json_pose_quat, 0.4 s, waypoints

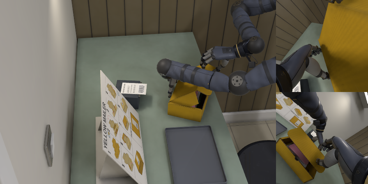R 468 64 976, 45 -6 -89, 87 24 43, 40, tips 15 20 124, 21 74 125, 4 74 126, -13 75 122, -27 77 109. L 625 82 858, 0 -1 -100, 7 100 -1, 90, tips 15 5 124, 21 -100 125, 4 -100 125, -12 -100 122, -27 -96 107. Base. Camera 480 1451 2017, 17 -74 -65, -98 -21 -1
{"right": {"position": [0.468, 0.064, 0.976], "rotation": [0.200, 0.606, 0.760, 0.121], "gripper": 0.040, "thumb": [0.015, 0.020, 0.124], "index": [0.021, 0.074, 0.125], "middle": [0.004, 0.074, 0.126], "ring": [-0.013, 0.075, 0.122], "little": [-0.027, 0.077, 0.109]}, "left": {"position": [0.625, 0.082, 0.858], "rotation": [0.001, 0.034, 0.999, -0.007], "gripper": 0.090, "thumb": [0.015, 0.005, 0.124], "index": [0.021, -0.100, 0.125], "middle": [0.004, -0.100, 0.125], "ring": [-0.012, -0.100, 0.122], "little": [-0.027, -0.096, 0.107]}, "base": [0.000, 0.000, 0.000]}

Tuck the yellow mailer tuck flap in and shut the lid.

{"right": {"position": [0.474, 0.063, 0.959], "rotation": [0.251, 0.593, 0.750, 0.153], "thumb": [0.015, 0.019, 0.124]}, "left": {"position": [0.621, 0.083, 0.858], "thumb": [0.015, 0.006, 0.125], "middle": [0.004, -0.099, 0.125], "little": [-0.028, -0.099, 0.105]}}
